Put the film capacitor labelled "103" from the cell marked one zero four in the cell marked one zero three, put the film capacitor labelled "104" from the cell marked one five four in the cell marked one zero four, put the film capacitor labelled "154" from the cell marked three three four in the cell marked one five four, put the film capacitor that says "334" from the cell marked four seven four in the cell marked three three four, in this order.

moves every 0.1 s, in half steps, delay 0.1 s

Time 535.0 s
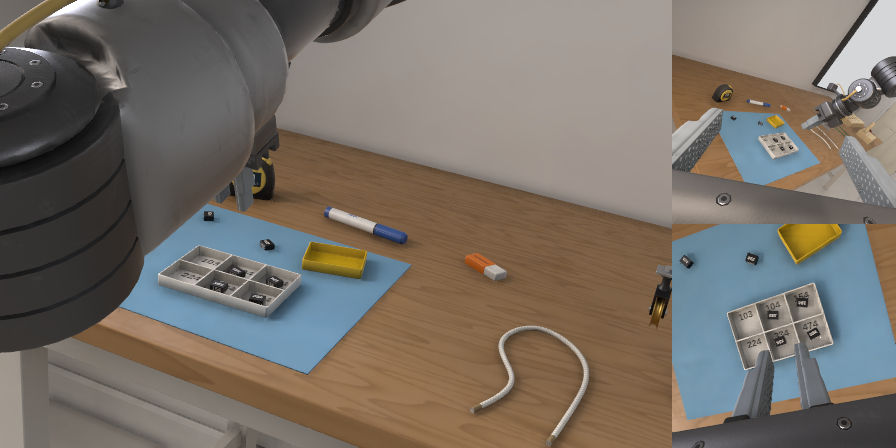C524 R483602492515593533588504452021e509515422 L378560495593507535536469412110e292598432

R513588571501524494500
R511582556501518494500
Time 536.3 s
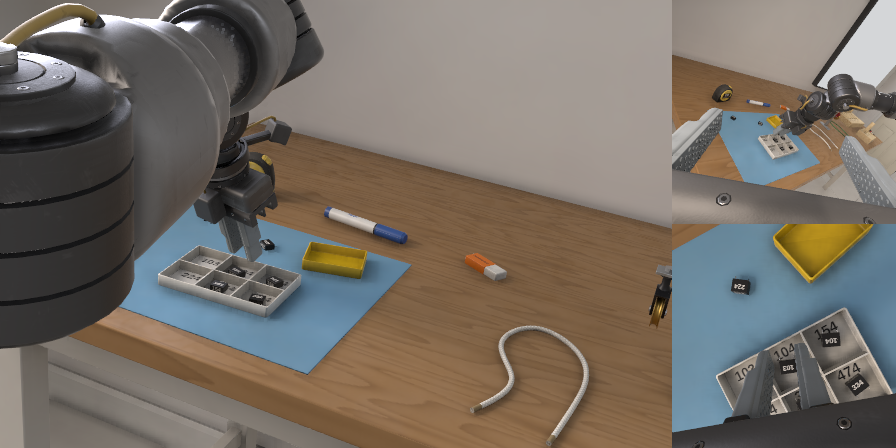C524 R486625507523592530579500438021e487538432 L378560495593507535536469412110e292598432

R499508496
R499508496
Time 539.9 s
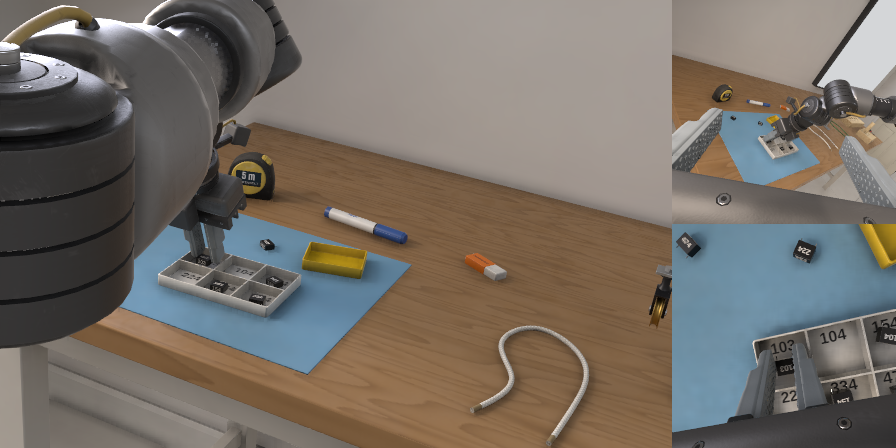C524 R474629510515592535592500461017e482541432 L378560495593507535536469412110e292598432

R500508500500498500510
R500502500500498500504
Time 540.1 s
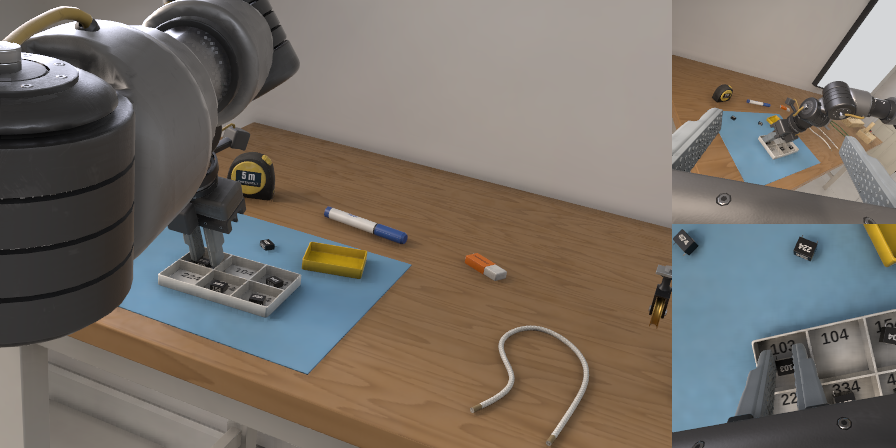C524 R474630510515592535592500461017e482541432 L378560495593507535536469412110e292598432

R500500500
hold
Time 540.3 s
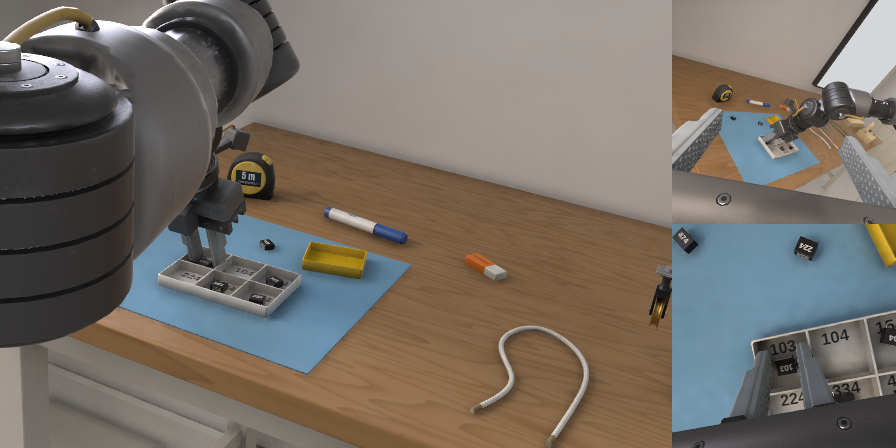C524 R474630510514593535593500462026e482541432 L378560495593507535536469412110e292598432

hold
hold
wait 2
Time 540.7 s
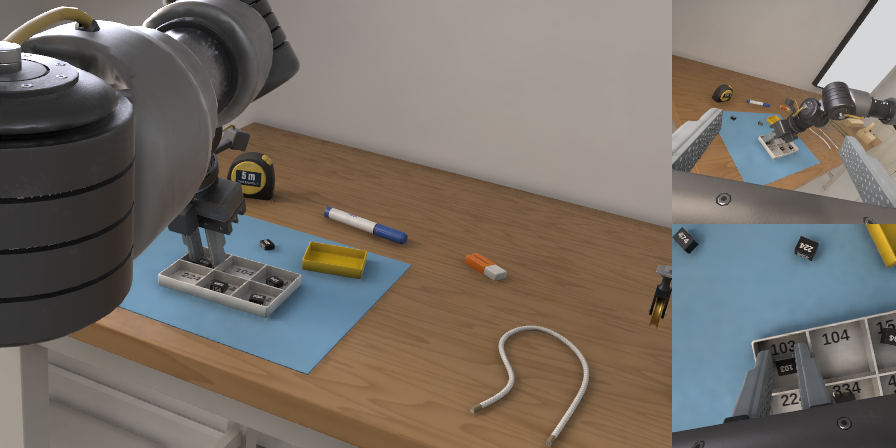C524 R474630510514592535593500462021e482541432 L378560495593507535536469412110e292598432

R500480500
R502462499500502500500
R509450498502508500500
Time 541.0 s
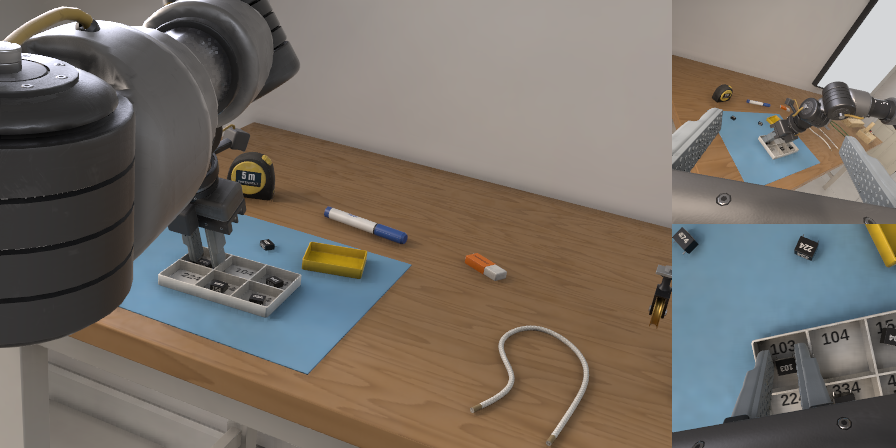C524 R473628510514592535593500462021e483539432 L378560495593507535536469412110e292598432

R520458493500514500500
R549474483500518500500
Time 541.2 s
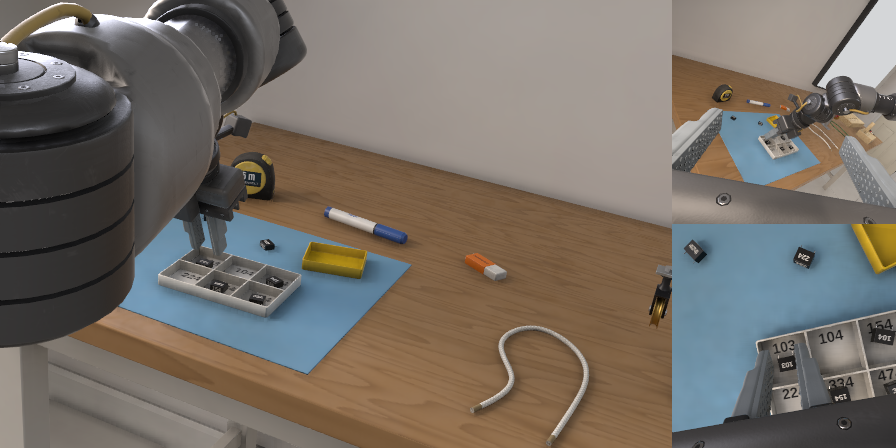C524 R474624510515592535592500460021e484537432 L378560495593507535535469412110e292598432

R579492472500518500500e563478487
R594508468500518500500
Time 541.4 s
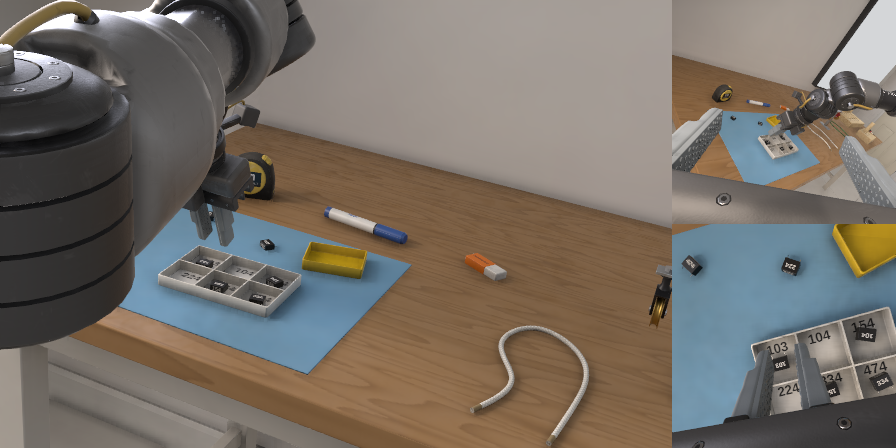C524 R477621509517592534589500455021e486535432 L378560495593507535535469412110e292598432

R590516469500518500500
R568522475500518500500
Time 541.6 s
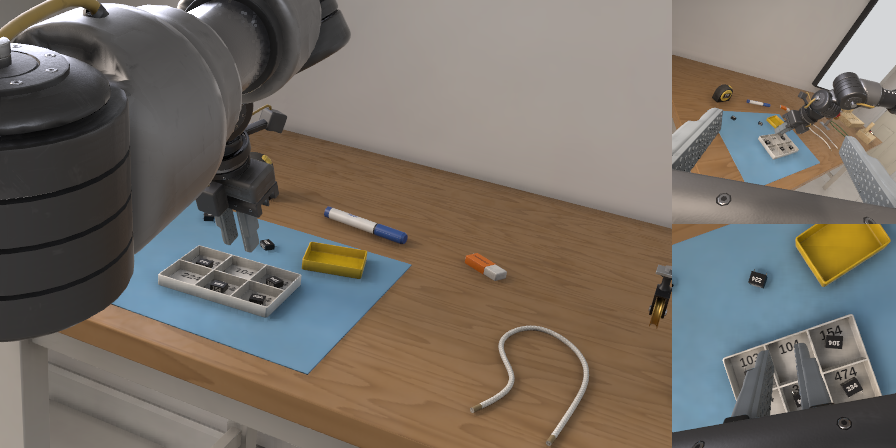C524 R487621506519592533587500450021e494533430 L378560495593507535535469412110e292597431

R545522484500516500500
R523516491498512500500
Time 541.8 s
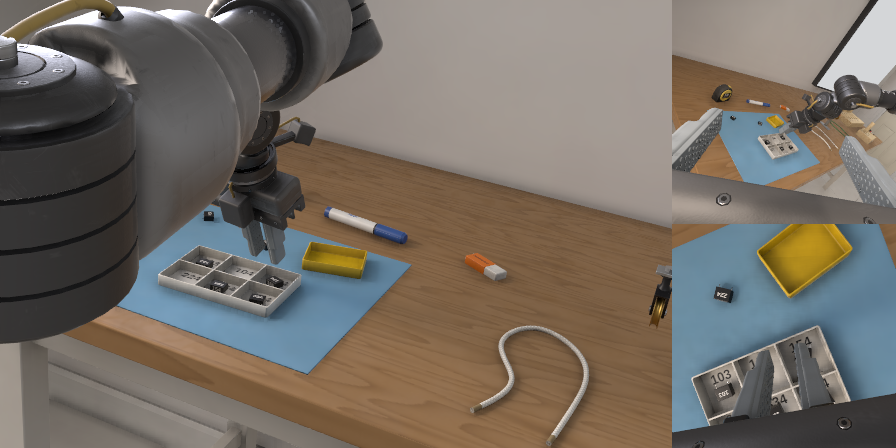C524 R494623503521592532583500445021e499534428 L378560495593507535536469412110e292598431

hold
R502500499500500500500
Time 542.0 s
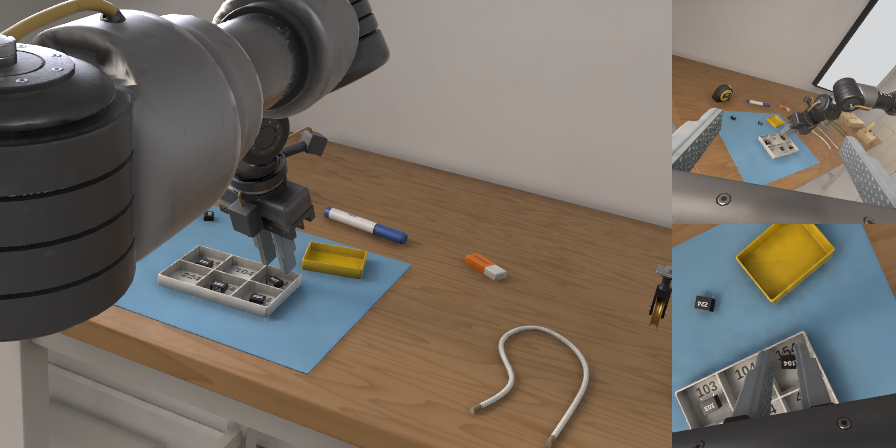C524 R497625502523592531581500441021e500536428 L378560495593507535536469412110e292598431

hold
hold
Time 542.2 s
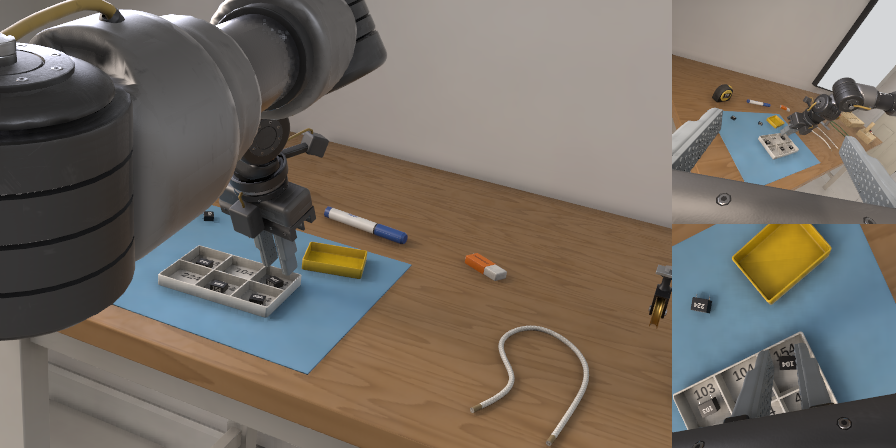C524 R497626502523592531580500441021e500536428 L378560495593507535536469412110e292598431

hold
R498500500500502500500
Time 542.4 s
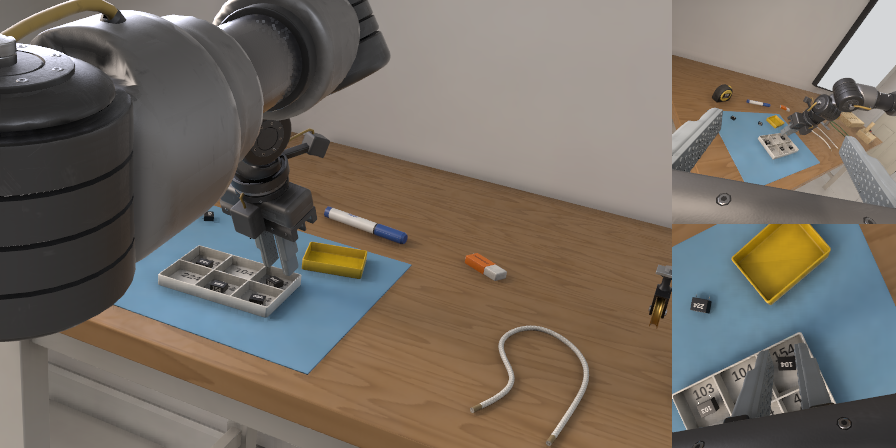C524 R497626502523592531581500441021e500536428 L378560495593507535536469412110e292598431

R497504497500504500500
R497506495500504500500
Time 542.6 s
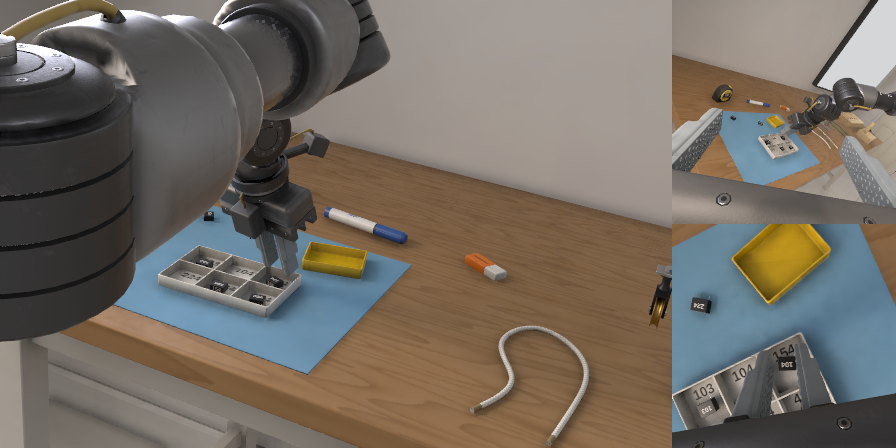C524 R497626502523592531580500441021e500536428 L378560495593507535536469412110e292598431

R498506493500504500500
R499506494500504500500
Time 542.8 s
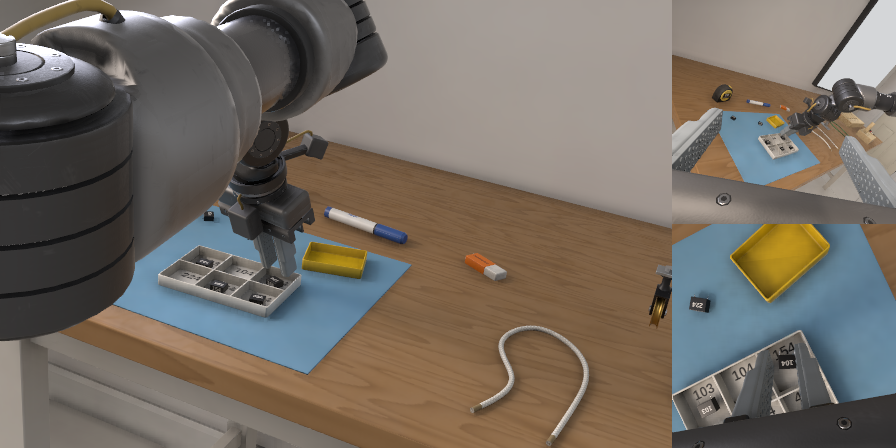C524 R497626502523592531579500439021e500536428 L378560495593507535536469412110e292598431

R499510496
R500512498
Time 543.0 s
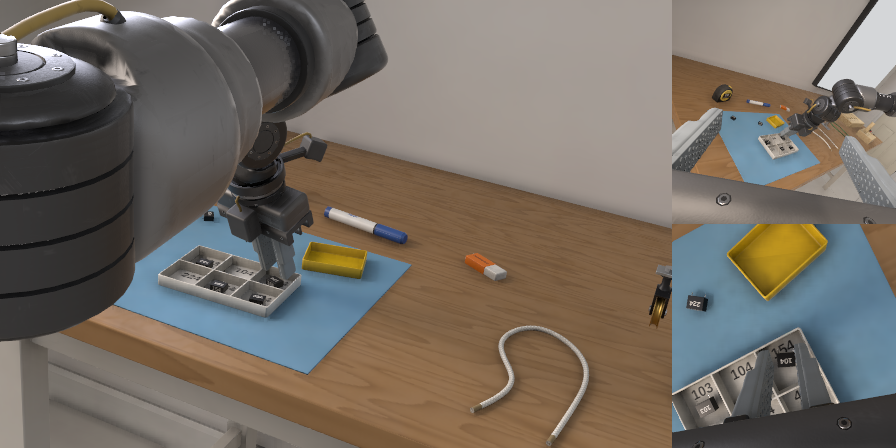C524 R497627501523592530579500438021e500536428 L378560495593507535536469412110e292598431

R500510500
R500510500
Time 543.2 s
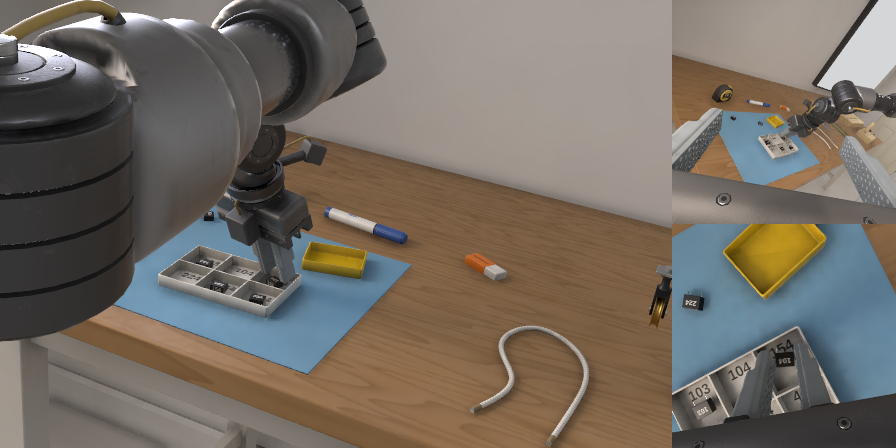C524 R497628501524592530578500438021e499537428 L378560495593507535536469412110e292598431

R500510500
R500508500
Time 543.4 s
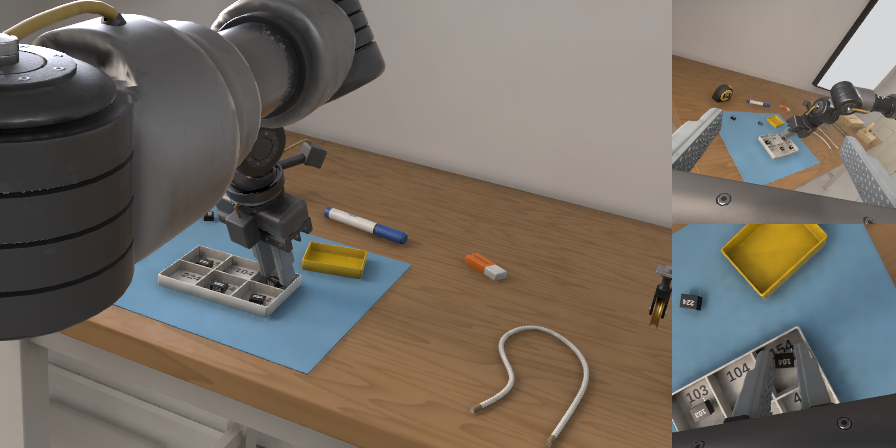C524 R497629501524592530578500438021e499538428 L378560495593507535536469412110e292598431

hold
hold
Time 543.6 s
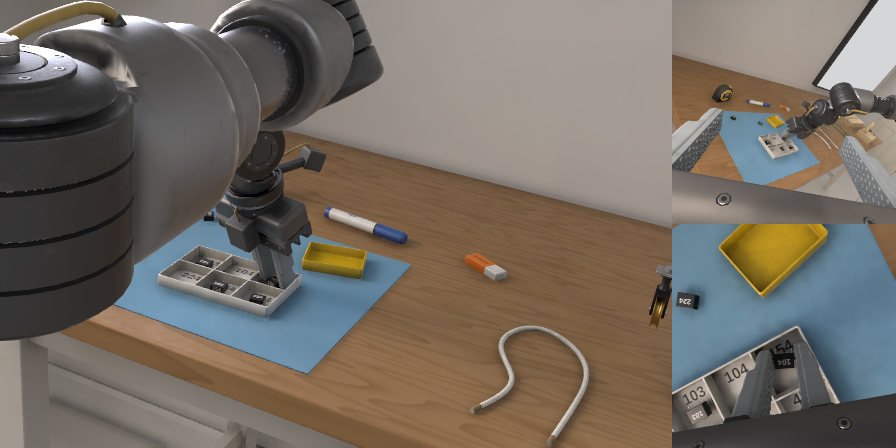C524 R497630501524592530578500438021e499539428 L378560495593507535536469412110e292598431

R500500500500500500493
hold
hold
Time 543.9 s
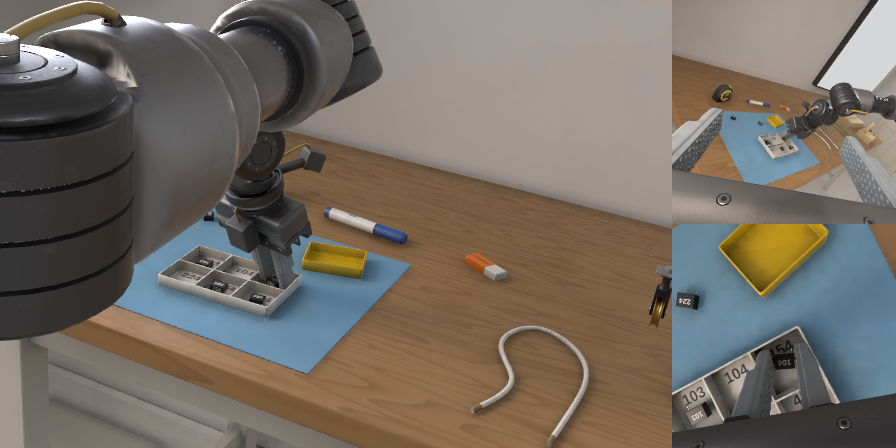C524 R497630501524592530578500438021e499539428 L378560495593507535536469412110e292598431

hold
hold
